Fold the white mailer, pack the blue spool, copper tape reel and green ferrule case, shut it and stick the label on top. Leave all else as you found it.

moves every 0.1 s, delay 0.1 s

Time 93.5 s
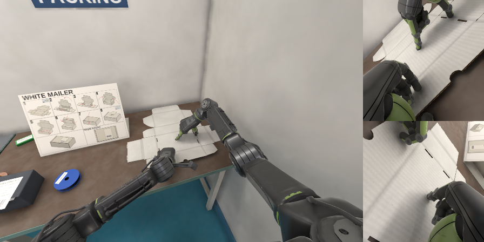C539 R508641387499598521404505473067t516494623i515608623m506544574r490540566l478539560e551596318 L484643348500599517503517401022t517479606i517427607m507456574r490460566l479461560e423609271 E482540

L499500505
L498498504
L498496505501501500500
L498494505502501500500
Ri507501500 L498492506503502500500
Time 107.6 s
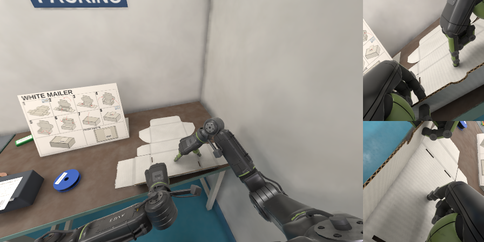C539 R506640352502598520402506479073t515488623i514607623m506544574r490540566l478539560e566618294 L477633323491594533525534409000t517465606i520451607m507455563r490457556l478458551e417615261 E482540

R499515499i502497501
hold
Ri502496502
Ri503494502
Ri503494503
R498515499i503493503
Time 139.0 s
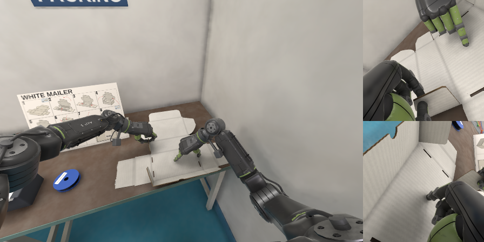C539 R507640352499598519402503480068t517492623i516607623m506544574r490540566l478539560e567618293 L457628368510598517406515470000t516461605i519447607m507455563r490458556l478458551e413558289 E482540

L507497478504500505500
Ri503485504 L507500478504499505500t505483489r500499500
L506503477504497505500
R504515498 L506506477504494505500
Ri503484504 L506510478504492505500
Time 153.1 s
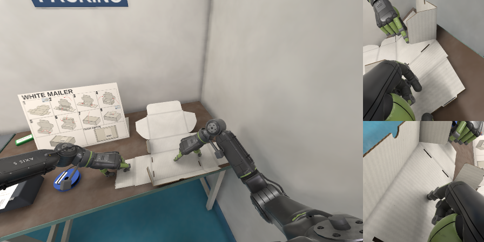C539 R507640352498598520402502479074t515487622i515608623m506544574r490540566l478539560e567618294 L430640334514598514404517479022t517479606i517428608m507456574r490460566l479460559e381558266 E482540

Rt502503501 L501507500
Rt502504501 L500503500500500500500
Rt502505501
L500503501
hold
Ri505483505
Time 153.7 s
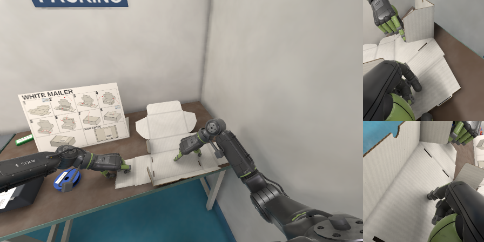C539 R507640353499598520402503479073t515488622i515608623m506544574r490540566l478539560e567618294 L430642333514598514404517478022t516479606i517428608m507456574r490460566l479460559e381560266 E482540

Lt501500501
Rt502504501
R502520498t503504501 Lt501500502
Lt500501502
hold
L503502501
L507500502
L508500503
L505501502
L505502502
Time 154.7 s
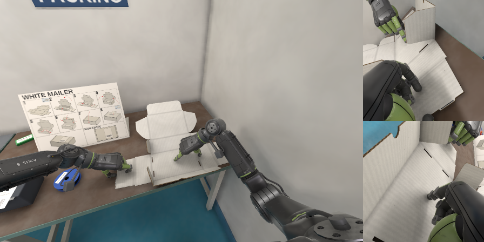C539 R507640352498598520402503479072t515489622i515608623m506544574r490540566l478539560e567618294 L431641334514598514404517478024t517481608i517428608m507456574r490460566l479460559e381559266 E482540

Lt500498499
Lt500497499
Lt499496498
Ri506484504
Lt499495498
hold
Ri506484505 Lt499494498
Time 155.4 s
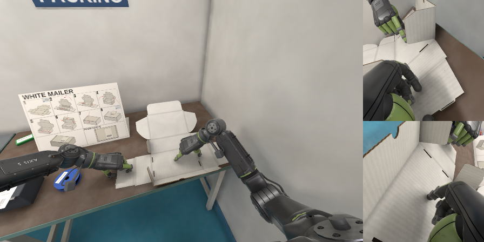C539 R507640353498598520402502479072t515489622i515608623m506544574r490540566l478539560e567618294 L432642334514598514404517478024t517481607i517428608m507456574r490460566l479460559e382559267 E482540

L505501502
L507500502
Lt499493499
hold
Lt499492498
L507501502
hold
Lt499491497
hold
Lt499490497
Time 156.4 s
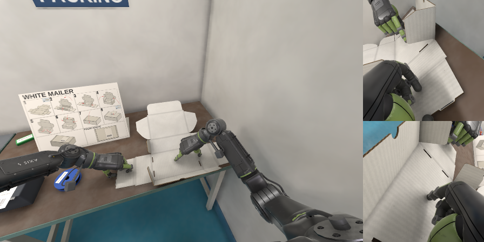C539 R507640353498598520402502479071t516489622i515607623m506544574r490540566l478539560e568618294 L432642334514598514404517478024t517481606i517428608m507456574r490460566l479460559e382559267 E482540

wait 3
L507499503
L507497503
Rt502504501 L508495503500501498500
L509492503500501497500t499490498
L510490503501501496500
Rt501504501 L511487503501501495500
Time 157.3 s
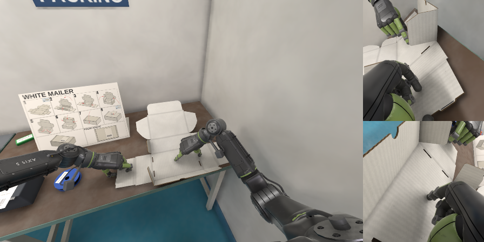C539 R507640353498598520402502479071t516489622i515607623m506544574r490540566l478539560e568618294 L432640334516598514404519478025t517482607i517428608m507456574r490460566l479460559e382559266 E482540

L512485504501501493500
L514483504502502491500
L517483505503502489500
L519485505502502488500t500488497
Rt501503501 L521488506502503488500
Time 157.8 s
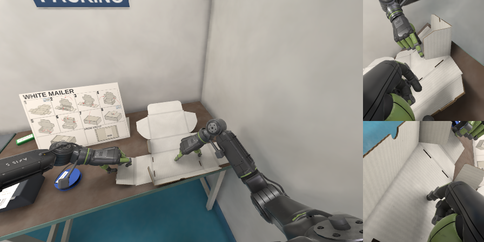C539 R508640353498598520402502480070t515490623i515606623m506544574r490540566l478539560e568618294 L436630335532593519409535480024t517481606i517428608m507456574r490460566l479460559e379561263 E482540

Ri506485504 L523492506502503488500t500490499
L524497506502502489500
L521500506501501491500t501499502
L513502504t502504503
Lt502507504
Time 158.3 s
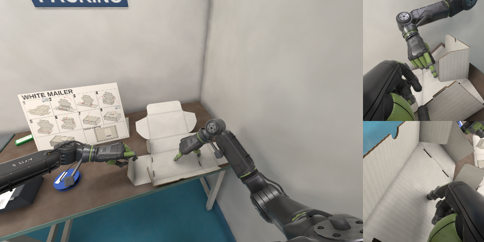C539 R507640352499598520402503480070t515491623i515608623m506544574r490540566l478539560e567618294 L444625337546586521415549484013t517470604i517428608m507456574r490460566l479460559e380566263 E482540

Lt501507503
Rt501501500 Lt500506503
Lt500505502
hold
Ri506484505 Lt500502500
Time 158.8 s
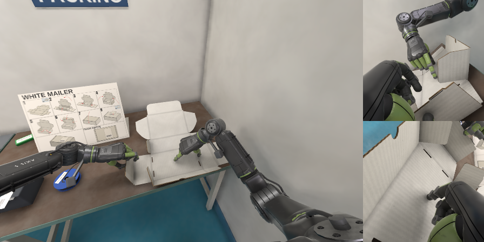C539 R507640352499598520402503480070t516491623i515607623m506544574r490540566l478539560e567618294 L445626337546586521415550484022t517480608i517428608m507456574r490460566l479460559e380566263 E482540

Lt500501499
hold
Lt499499498
hold
Lt499498499
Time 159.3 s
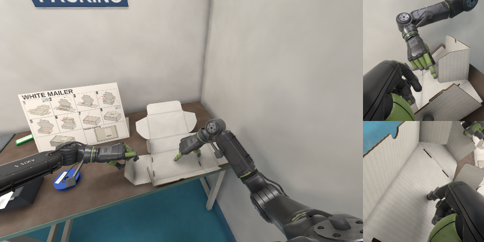C539 R507640352499598520402503480070t516490623i515607623m506544574r490540566l478539560e567618294 L445626337546586521415550484024t517481607i517428608m507456574r490460566l479460559e380566263 E482540

Rt501502501
Lt500498499
hold
Rt501502500
hold
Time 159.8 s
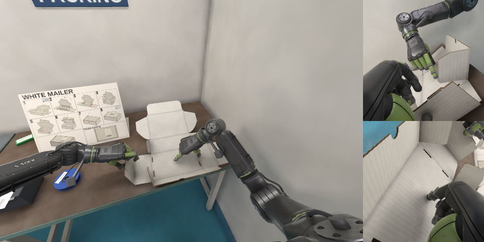C539 R507640352499598520402503480070t516491623i515607623m506544574r490540566l478539560e567618294 L445626337547586521415550484022t517479606i517428608m507456574r490460566l479460559e380566263 E482540

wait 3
Lt500500501
Li501505500
Rt500502500 L499502501500501501500
L498503501500501502500i500505500
L498503501500500502500i500505500
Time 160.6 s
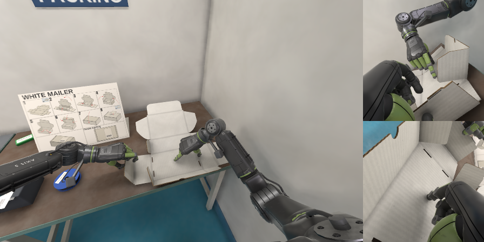C539 R507640352499598520402503480070t516490622i515607623m506544574r490540566l478539560e567618294 L444626336545587520414549485019t517479607i518432608m507456574r490460566l479460559e380566263 E482540

L498503501499500502500i500505500
L498503501499500502500i501505500
L498503502499500502500i501505500
L497503502499499503500i501505500
L497503501i500505500
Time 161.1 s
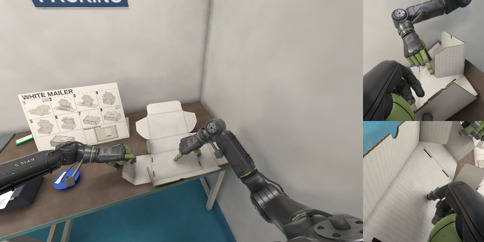C539 R507640352499598520402503480070t516490622i515608623m506544574r490540566l478539560e567618294 L443628336542588520412546484016t517479607i518439608m507456574r490460566l479460559e380565264 E482540

L497503501500500502500i500505500
L498503501499500503500i500505500
L498503501i501505500
L498502501499500502500i501505500
L497503501499500502500t500497499i500501499
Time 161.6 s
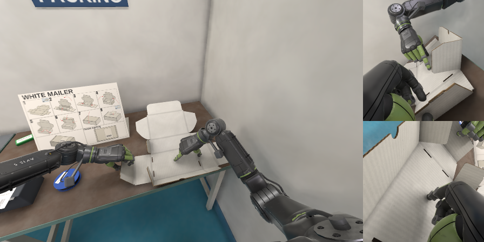C539 R507640352499598520402503480070t516490622i515608623m506544574r490540566l478539560e567618294 L441629336539590519411542483012t517479607i519447608m507456574r490460566l479460559e380564264 E482540

L498502501500500502500t500493498i500503497m500500497r500500497l500500498
Lt500489497i501506495
Lt501490497i502507495m500500497r500500497l501500497
Lt501491498i501508497m500500497r500500497
Lt501491498i501508498m500500497l501499498
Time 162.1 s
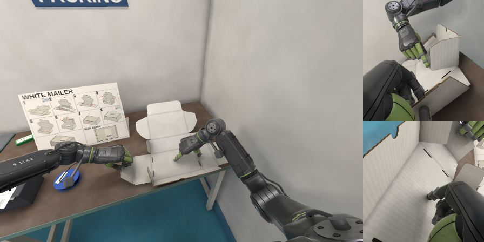C539 R507640352499598520402503480070t516490622i515608623m506544574r490540566l478539560e567618294 L440630336536591519410540483000t517468605i521452605m507456570r490460562l479460556e380563264 E482540

Li501509496m500500497r500500497l500500498
Lt501491495i501510493m500500497r500500497l500500498
Li502511492m500500497l500500498
Lm500500497r500499497l500499498
L500502502
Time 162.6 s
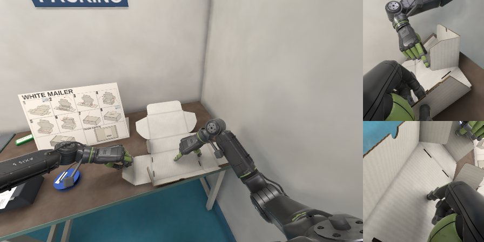C539 R507640352499598520402503480070t516490622i515608623m506544574r490540566l478539560e567618294 L440630336536591519410540483000t517466607i520452607m507456566r490460559l479460554e380563264 E482540

Lm500499497l500499498
hold
Lr500499499
hold
hold
Lr499499499
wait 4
L503497503497499510500
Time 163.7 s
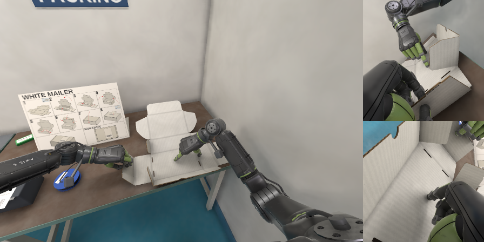C539 R507640352499598520402503480070t515490622i515608623m506544574r490540566l478539560e567618294 L440630336536591519410540483000t517466607i520452607m507455563r489458556l478459551e380563264 E482540

L506494503495498519500
L509494504494498522500t500493495i502510492r500499500
L509498503494498522500
L512503504494498522500t500494495
L514509504494497522500e540466530
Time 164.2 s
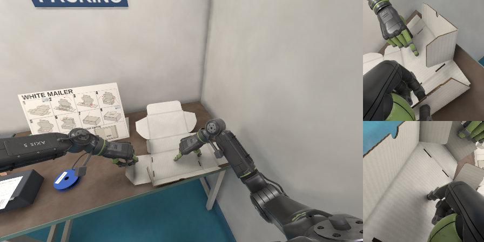C539 R507640352499598520402503480070t515491622i515608623m506544574r490540566l478539560e567618294 L443628337504599511403506477000t518466607i520452607m507455563r490457556l478459551e386546272 E482540

L517513505495498522500e545476530
L520516505495498521500t500494496e549484529
L520520505495498519500e551493527
L516520504496498515500e542502521
L504506501499500502500e499510502
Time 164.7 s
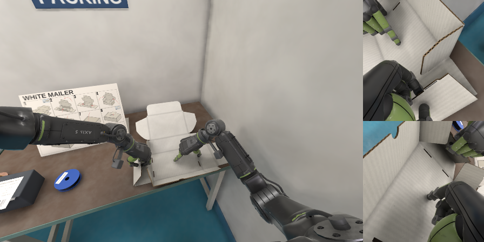C539 R506641353499598520402503480070t515491622i515608623m506544574r490540566l478539560e566618294 L451635340467594502409468474000t517465605i520450607m507455563r490457556l478459551e411534287 E482540

L493487499502502489500t501496498e458515483
L493474499502501489500e459509481
R502520498 L503469502e484496490
Rt500501500 L517471505499500501500e508487501
L527477508498500504500e519490508
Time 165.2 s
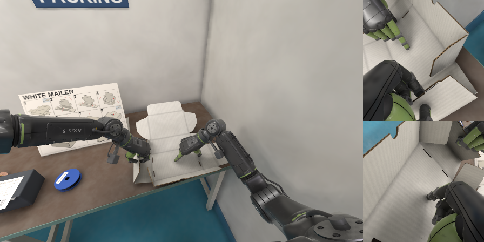C539 R507641352499598520402503480070t515491622i515607623m506544574r490540566l478539560e568618294 L452625339473596504407475474000t518466607i520452607m507455563r490457556l478459551e404536283 E482540

L533485509498500503500e520501511
L535492509499500502500e519509512
L533498509t500495496i503513489
L530500509499500500500
L519501506
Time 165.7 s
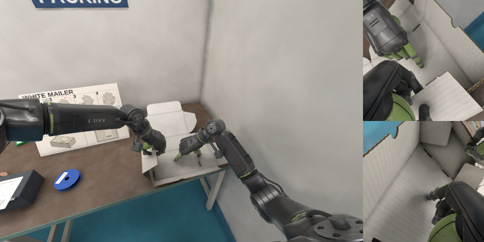C539 R507641352499598520402503480070t515491622i515607623m506544574r490540566l478539560e567618294 L468619343467594503409468474000t517466606i519448610m507455563r490457556l478459551e415535289 E482540

L506501502t501497499i504516487
L491501499
Rt501501500 L481500497
L475500495
L475502495499501499500
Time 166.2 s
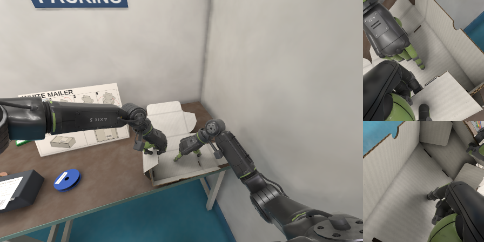C539 R506641352499598520402503480069t515491622i515608623m506544574r490540566l478539560e567618294 L466618343466594502409468474000t517466606i519449609m507455563r490457556l478459551e415534289 E482540

L477503496499501500500e480506492
L481504496499500500500e481510493
L489503498e487508495
hold
Lt499495497i503512489
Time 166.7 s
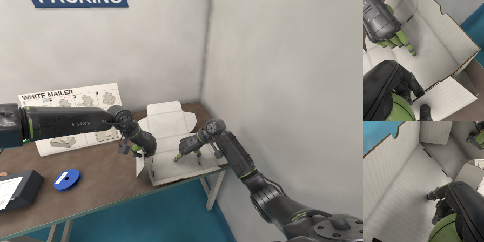C539 R507640352499598520402503480070t515491622i515608623m506544574r490540566l478539560e567618293 L457619340465594502409467474000t518466607i520452607m507455563r490457556l478459551e407536285 E482540

hold
hold
Rt502501501
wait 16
Ri505484504
Rt502501500
hold
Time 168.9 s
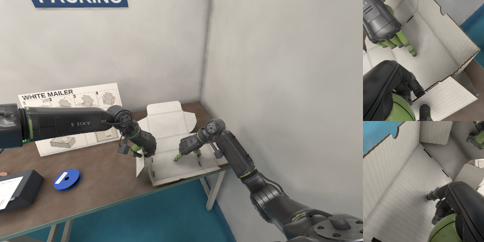C539 R506640352499598520402503479069t516491623i515607623m506544574r490540566l478539560e567618294 L457619340466594502409467474000t517466607i520452607m507455563r490457556l478459551e406536285 E482540

hold
hold
hold
hold
Rt503501500
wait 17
R504519498
R504514498
R504509498
R504505498 L500500501
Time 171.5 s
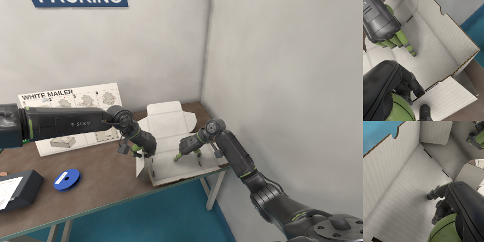C539 R507640352499598519402503479069t517491622i515608623m506544574r490540566l478539560e567618293 L457619340466594502409467474000t517466607i520452607m507455563r490457556l478459551e407536285 E482540

R504500498t499498501
R504494498t497496501
R503491499 L500499500
R499493499 L497499499
R494496497t499500500i497506499 L494499497500500500500
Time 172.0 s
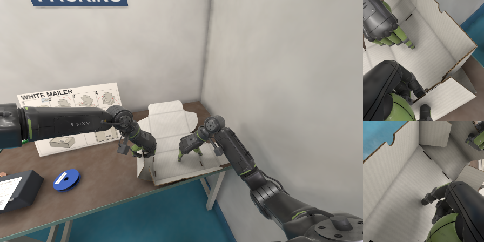C540 R508637351504598519402508480065t516488623i520592627m506544574r490540566l478539560e567616294 L457619339466594502409467474000t518466607i520452607m507455563r490457556l478459551e406536284 E482540

R488498495500499499500i495512497 L489499494500499500500
R483498494500498499500i496512497 L484499492
R479499493i498507498 L478499491500499500500
R476499493500499500500i499503499 L476499491500499500500
R476499493500498500500 L475499491500498500500
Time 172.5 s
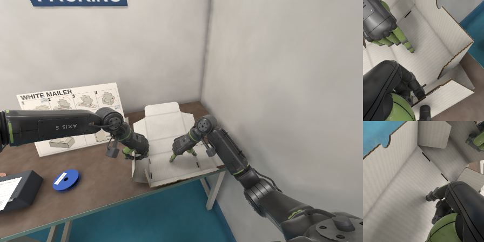C540 R500637349506598519403510478072t515488623i516605624m506544574r490540566l478539560e563616296 L449619336466594501409467473000t517466607i520453607m507455563r490457556l478459551e401535280 E482540

R476499492 L476500490
R478499493501499500500 L479500491500499501500
R482500494 L482499492500499501500
R487500496500499501500 L487498494
R492499497 L493499496500499500500
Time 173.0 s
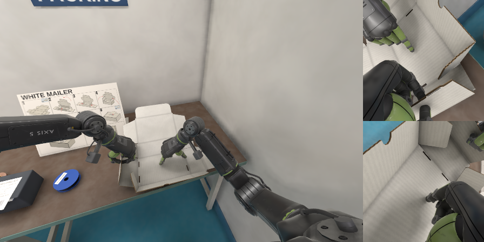C540 R488637346505598519404510475071t515488623i515603624m506544574r490540566l478539560e555617297 L437619332466594500410467471000t517466607i520453606m507455563r490457556l478459551e393535274 E482540

L497499498
hold
hold
R500499499
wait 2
R501499499 L500498497
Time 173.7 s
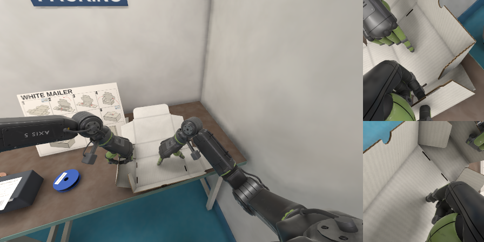C540 R487637345504598519404509475071t515488623i515603624m506544574r490540566l478539560e554617297 L436619332466594500410467470000t517466607i520453606m507455563r490457556l478459551e391535272 E482540

hold
hold
R501500499
hold
hold
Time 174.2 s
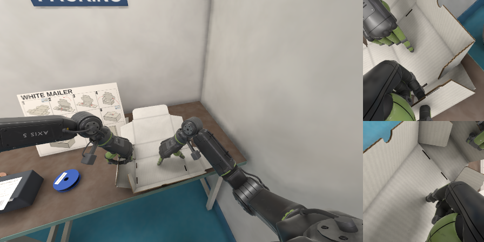C540 R487637345504598519404509475071t515488623i515603624m506544574r490540566l478539560e554617297 L436619331466594500410467470000t517466607i520453606m507455563r490457556l478459551e391534272 E482540

L497500499
R500496499 L494501499
R501482498499502501500e495498503 L492501499
R503469497497506503500t500505501i500494501 L492501499t499496498i502509493
R508471497494511505500t500512501i500488501 Lt500499499i501503498
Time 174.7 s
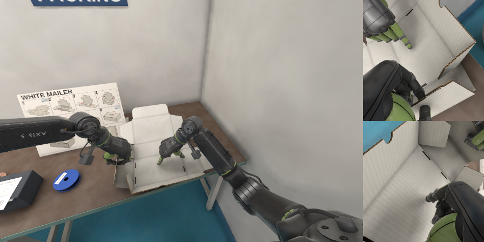C540 R487635345504598518403509476071t515488623i515603624m506544574r490540566l478539560e553617297 L434620331466594500410467470000t517466607i520453606m507455563r490457556l478459551e390535271 E482540

R513480497491515506500t500515501i500489500 L500498499t500501500i500499500
R515487498489517507500t500513500 Lt500504501i499497501
R515490498489518507500t500512500i500492499 L503495500t500501500i499499500
R515492498490518507500t500504500i500496500 L506484501t500502500i499498501
R514492498490517507500t501516500i501483500m500500498r500500498l501500498 L509474501501499499500t500505499i499491501m500500502r500501501l500501501
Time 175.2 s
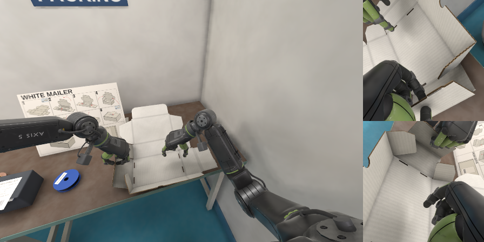C540 R493624344495600502400495503045t515506624i515589625m506544574r490540566l478539560e555618295 L433619331466594500410467470001t517469608i520450607m507455563r490457556l478459551e390535271 E482540

R514493498489517507500t500505500i500495500m501500500r500500499l501500500 L509472500505496493500t499515501i497477500m500501506r500500503l500501504
R513493498489517507500i500497500m500500501r500501500e499507488 L507475498509492486500t498518509i496469507m500502507r500501504l500501503
R512493498490517507500m500500501r500500501 L504482496510489482500t498524516i496466517m500501507r501503505l501501506
R512493498490517507500 L503487496511489482500t499523515i498475516m499500506r500503504
R513493498490517506500 L503490496511489482500t501514508r500502504l501501504
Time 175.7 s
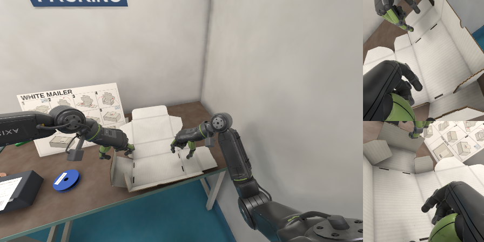C540 R499621342479597487408485537033t515514624i515580625m506544574r490540566l479539559e557622288 L437607332482598508410487458036t516488617i515418617m507457570r490459560l478460555e383532262 E482540

R514493498490517507500 L503491497512489482500t500505501i501496501
R515493498489517507500 L503492496512489482500m500500501r500500502
R514494497489517507500 L504493495510489482500t499507499i500492499
R512494498491515506500e504505490 L506495496508488484500t499511498i500490498r500499501
R511495498492513505500 L509496495506489487500r500499501
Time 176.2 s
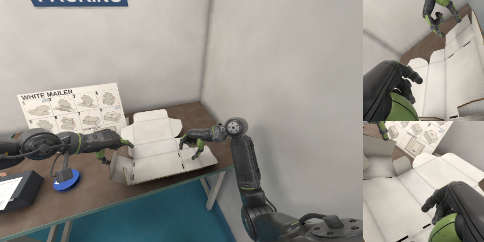C539 R506617341459589478430485570034t515513624i515580625m506544574r490540566l479539560e558626280 L440603331514594530425530440063t515506624i515399625m506457574r490461565l479461559e373538247 E482540

R511495498493512505500 L510495495504490489500t500504499i500497499e522450512
R509496498494510504500e505502492 L509495496501491494500e521461513
R507497499496507503500e510500495 L508498498497491498500e513482509
R506498498496506503500e511500495 L509500497495492499500e508492508
R506497498496507503500e507501495 L509500496495493499500e508493508
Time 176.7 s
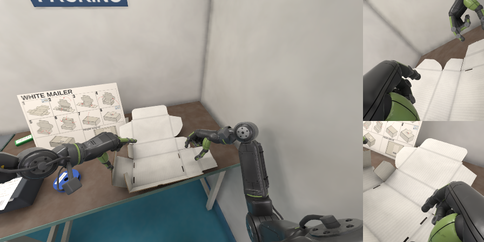C539 R510615341449583477444488582034t515513624i515580625m506544574r490540566l479539560e560627277 L444601330521591536441541431072t515512623i515394623m506457574r490460566l479461559e380522251 E482540

R506497497495508503500 L510500496494493500500e512489510
R509498497494510504500 L514501495490492503500e522480516
R511498496493512505500 L516502496486492505500e532473520
R513503495492512505500 L518503495484492506500e539472521
R513510493493511505500e508505478 L517504496485491506500e542473520
